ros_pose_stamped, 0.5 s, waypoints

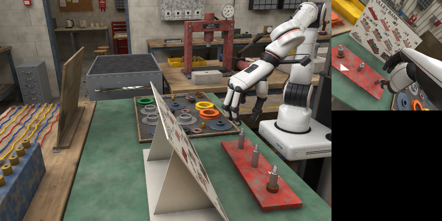R 481 332 143, 0 0 -100, 100 9 0, 38, tips 21 37 176, 34 96 178, 9 97 178, -14 57 94, -30 56 85. Base. Camera 854 1090 501, -12 -92 -37, -99 14 -3
pose: {position: {x: 0.4811, y: 0.3323, z: 0.1430}, orientation: {x: 0.675, y: 0.738, z: 0.001, w: 0.002}}
gripper: {position: 0.0380}
thumb: {thumb_x: 0.0208, thumb_y: 0.0373, thumb_z: 0.1763}
index: {index_x: 0.0336, index_y: 0.0964, index_z: 0.1778}
middle: {middle_x: 0.0087, middle_y: 0.0967, middle_z: 0.1781}
ring: {ring_x: -0.0139, ring_y: 0.0567, ring_z: 0.0942}
little: {little_x: -0.0302, little_y: 0.0559, little_z: 0.0845}
base: {forward: 0.0000, left: 0.0000, turn_left: 0.000}

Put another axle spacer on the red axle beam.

pose: {position: {x: 0.4748, y: 0.1339, z: 0.1278}, orientation: {x: 0.600, y: 0.800, z: -0.005, w: -0.003}}
gripper: {position: 0.0377}
thumb: {thumb_x: 0.0209, thumb_y: 0.0372, thumb_z: 0.1763}
index: {index_x: 0.0336, index_y: 0.0965, index_z: 0.1778}
middle: {middle_x: 0.0091, middle_y: 0.0963, middle_z: 0.1781}
ring: {ring_x: -0.0139, ring_y: 0.0566, ring_z: 0.0942}
little: {little_x: -0.0306, little_y: 0.0559, little_z: 0.0840}
base: {forward: 0.0001, left: -0.0001, turn_left: 0.000}
